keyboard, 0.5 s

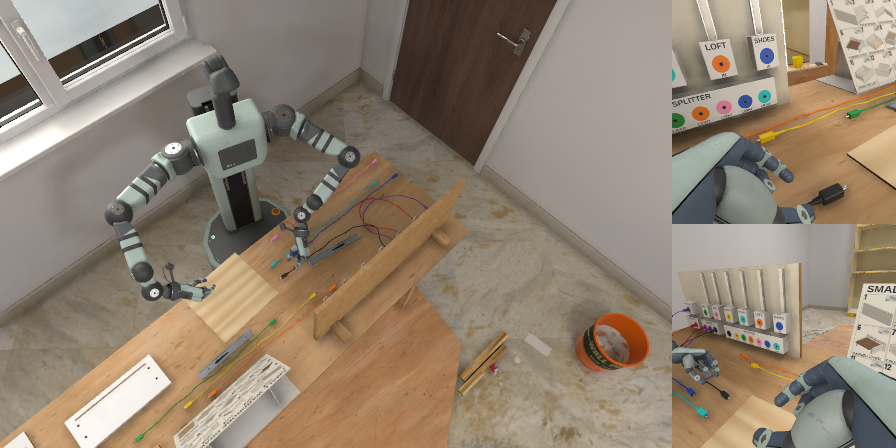R -383 1691 666, 44 62 65, 83 -1 -55, 15, tips 13 20 104, 13 59 105, 5 37 62, -8 34 55. L -92 1839 821, -51 74 -43, -64 0 77, 15, tips 13 -20 104, 13 -59 105, 6 -36 62, -8 -34 55. Base. Camera 1892, 4 88 48, 100 -5 0

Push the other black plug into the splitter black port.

L> a19 f22 s22 e1 x3 thumb 0 -3 0 index 0 3 0
